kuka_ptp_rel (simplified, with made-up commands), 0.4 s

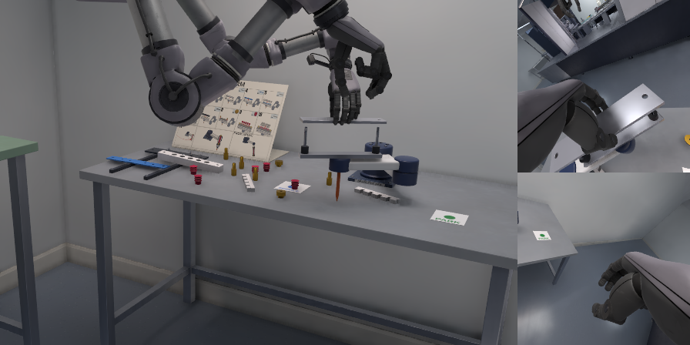R joints 13 16 128 15 -102 11, 480 -320 408, 1 0 -100, 100 -1 1, 32, tips 15 23 124, 23 71 125, 5 71 125, -11 40 66, -27 37 59. L joints 30 5 78 43 -104 -75, 540 209 254, -3 0 -100, -8 100 1, 44, tips 16 -17 124, 23 -77 126, 5 -77 125, -13 -77 122, -33 -71 109. Torso joints 634. Base. Camera 242 -1409 564, 5 96 -28, 100 -4 3

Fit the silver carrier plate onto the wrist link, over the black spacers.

R: GRIP(32.5)
L: PTP_REL {A1 -0.41, A2 -0.16, A3 -1.80, A4 -0.44, A5 2.06, A6 -1.44}
L: GRIP(29.1)
